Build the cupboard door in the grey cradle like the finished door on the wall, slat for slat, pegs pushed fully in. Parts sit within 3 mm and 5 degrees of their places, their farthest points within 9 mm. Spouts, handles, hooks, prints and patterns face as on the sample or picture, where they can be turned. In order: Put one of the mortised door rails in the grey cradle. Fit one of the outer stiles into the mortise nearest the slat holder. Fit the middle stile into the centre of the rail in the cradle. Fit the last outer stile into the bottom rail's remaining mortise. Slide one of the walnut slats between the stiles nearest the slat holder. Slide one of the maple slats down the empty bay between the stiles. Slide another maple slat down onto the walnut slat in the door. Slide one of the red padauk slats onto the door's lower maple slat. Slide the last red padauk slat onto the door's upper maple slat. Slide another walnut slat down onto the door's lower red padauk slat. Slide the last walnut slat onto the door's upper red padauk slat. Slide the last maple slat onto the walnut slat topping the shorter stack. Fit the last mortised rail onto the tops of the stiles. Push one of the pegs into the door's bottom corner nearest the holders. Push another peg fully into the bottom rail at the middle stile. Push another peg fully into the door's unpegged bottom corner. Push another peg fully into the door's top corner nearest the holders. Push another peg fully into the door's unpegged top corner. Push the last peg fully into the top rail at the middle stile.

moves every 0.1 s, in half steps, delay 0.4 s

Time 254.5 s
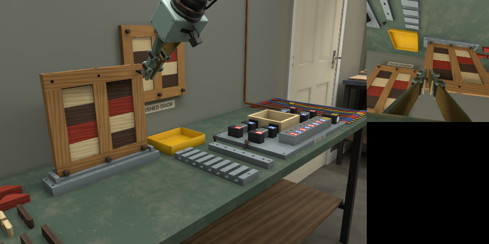C516 R474525490452571551427500432007e586378413

R475500525
R475500525
R473496527
R470496531
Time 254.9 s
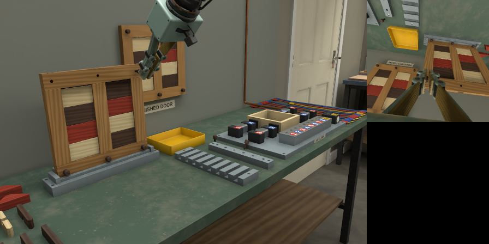C516 R470525495452571551427500432007e584380415

R470500531
R470500531
R473500527
R471500529
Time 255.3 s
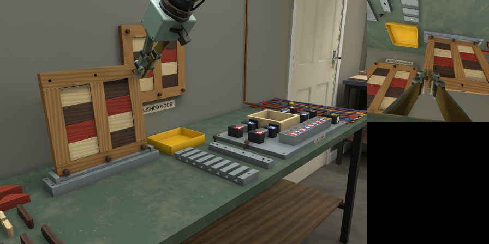C516 R466525500452572551427500432007e581382418

R475500527504500502497
hold
R485500515
R496500506
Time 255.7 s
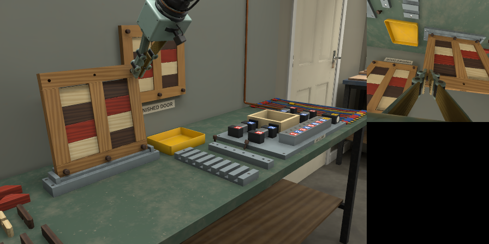C516 R464525501452572550427500432007e580383419

R508500496502500502500
R515500487
R523500481
R525502475
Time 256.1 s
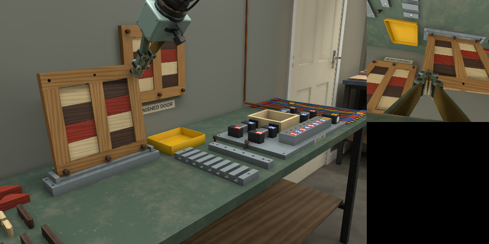C516 R465525500452571551427500431000e580382418

R523502477500500500508
R519500481
R510502491
hold
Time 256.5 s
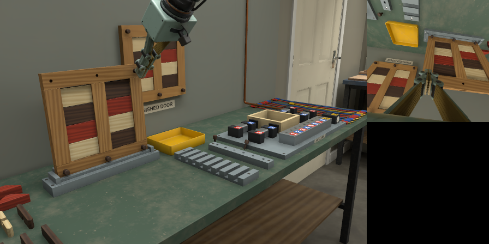C516 R469525497451571551427500431000e583380416

hold
R515496487500500500524
R531494474496500502500
R551502475486502503500
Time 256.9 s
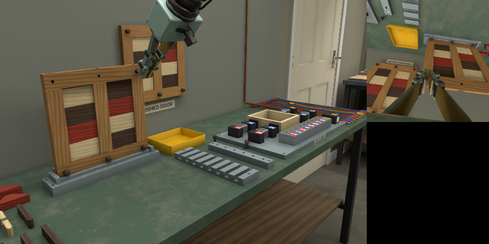C516 R471525494451570551428500431006e585379415

R563518489474504503500
R562530505466504502500
R555532515462506502500
R551540523460506502500
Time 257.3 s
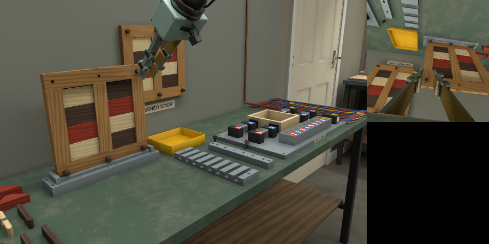C516 R478525490450573547427494432030e589376413

R551542525460506500500
R551540527462508498500
R549540525462508496500
R545536526462508496500
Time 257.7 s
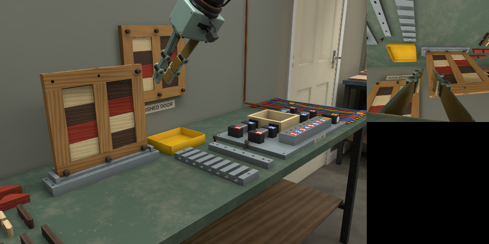C516 R488530492450581532425478438030e596375420

R543536528462508496500
R543534528464508494500
R541536530464508492500
R538536532464506492500
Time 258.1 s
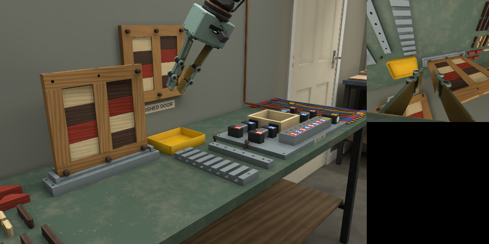C516 R499539498453588509421462453030e598379433

R536536536464506490500
R534534538464506490500
R532536538465506488500
R532538542465504486500
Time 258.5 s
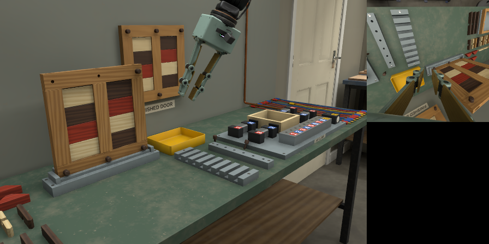C516 R507546503456589491417456466030e598386448

R532538544467502484500
R530538546467502482500
R528540547469502480500
R525542551471500479500
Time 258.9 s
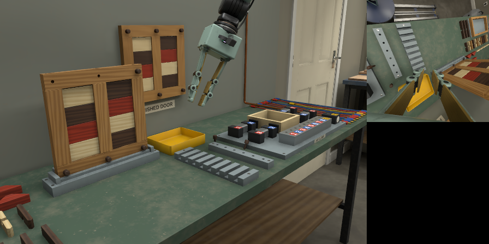C516 R514553512463588469412456482030e595398467

R525542553471500477500
R525542555473498475500
R525544555475498473500
R523548551479498471500
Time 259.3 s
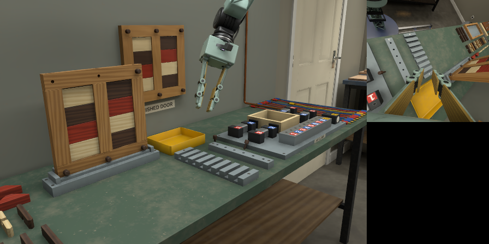C516 R521561522475583450406467492030e591417486

R522552549483496471500
R516558541487496475500
R510562531491498482500
R505552516495498490500
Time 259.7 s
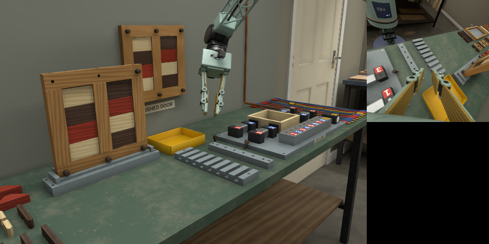C516 R527569534492576435401485496030e585443502

R500536506498498496500
R498522500
R498514500
R500508500
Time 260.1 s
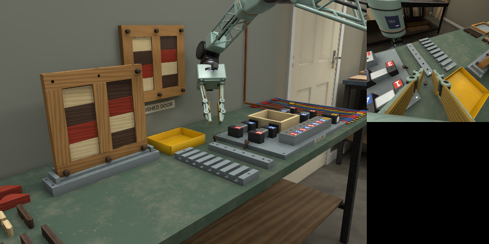C516 R530581541504570429400499495030e580466511

hold
hold
R498500500
hold
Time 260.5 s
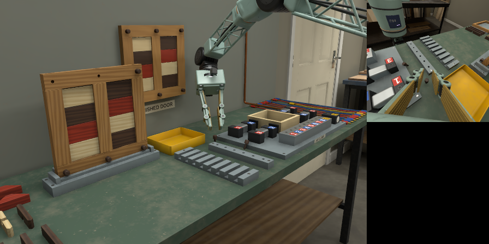C516 R530584541504570429400500494030e579468511

hold
R500516500500502500500
R498530498
R500534498
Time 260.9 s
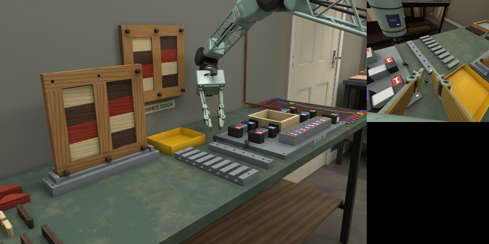C516 R530584541504571429400500494030e579468511

R500526500
R500518502
R498514500
R500508500
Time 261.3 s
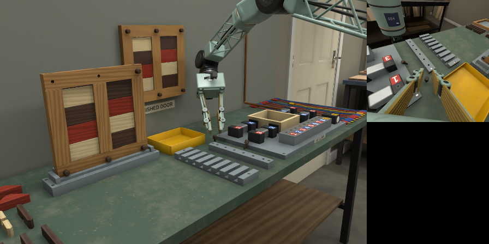C516 R530589540504570429400500495030e579471512

hold
R500500500
hold
hold
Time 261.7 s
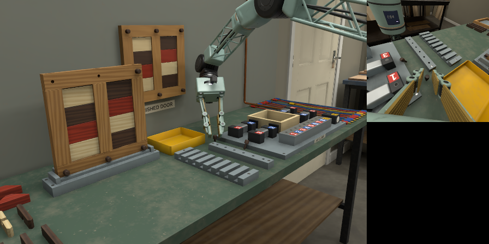C516 R530592541504570429400500495030e579473513

hold
R500500500500500500478
hold
hold
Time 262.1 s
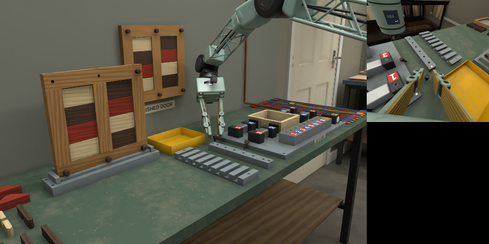C516 R530592541504571429400500495030e579473513

hold
hold
hold
R500488500
R500468500
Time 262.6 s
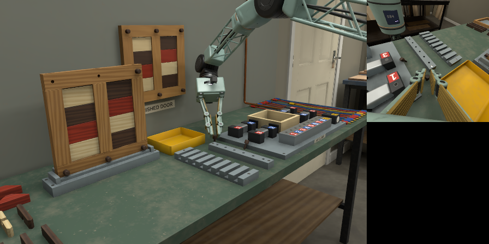C516 R530592541504571429400500495014e579473513

R510446491
R525432473
R545436450
R560456431502498496500
R550470418507494490500
